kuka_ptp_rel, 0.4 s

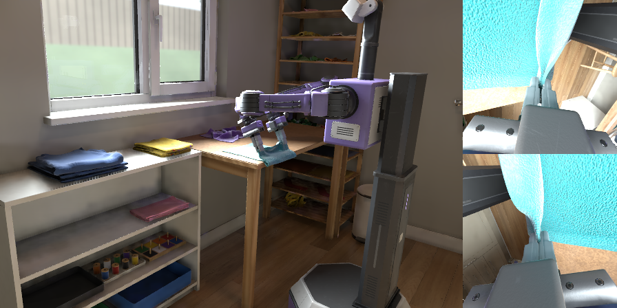R joints 96 25 69 82 -23 -109 -3, 452 -93 830, -48 1 -88, 88 -1 -48, 5. L joints 87 29 82 83 -28 -121 4, 456 112 830, -47 1 -88, -88 2 47, 6. Torso joints 675. Base. Camera -465 1518 1243, 59 -77 -25, -79 -62 3

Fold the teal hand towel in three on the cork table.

R: PTP_REL {A1 -2.48, A2 -2.97, A3 -0.92, A4 -6.56, A5 2.43, A6 -2.20, A7 -2.50}
R: GRIP(27.7)
L: PTP_REL {A1 -1.62, A2 -3.21, A3 -1.11, A4 -6.64, A5 1.79, A6 -1.51, A7 -2.71}
L: GRIP(28.5)
